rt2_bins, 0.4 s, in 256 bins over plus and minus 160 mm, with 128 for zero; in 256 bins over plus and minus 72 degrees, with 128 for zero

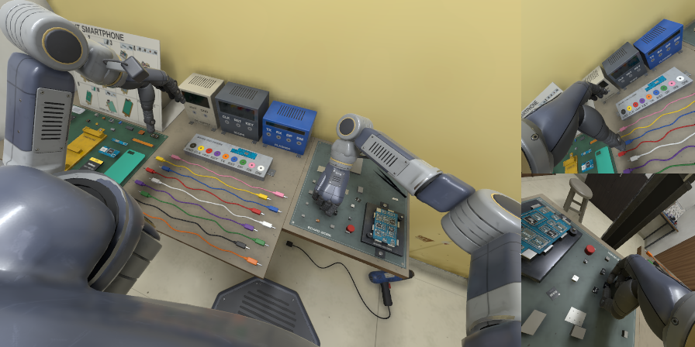R 426 -57 -2, -3 0 -100, -100 2 3, 3, tips 18 33 106, 18 59 108, 6 44 69, -10 40 62, -21 39 56. L 390 393 235, 0 0 -100, -100 0 0, 96, tips 15 12 123, 21 -106 124, 4 -106 125, -13 -107 122, -28 -104 102. Base. Camera 99 28 571, 52 21 -83, 37 -93 0

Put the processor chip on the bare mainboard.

0 129 98 149 128 128 128 255 128 128 128 128 127 128 128 128 126 128 128 126 128 129 126 128 128 128 128 128 128 0 128 128 128 128 128 128 128 128 128 128 128 128 128 128 128 128 128 128
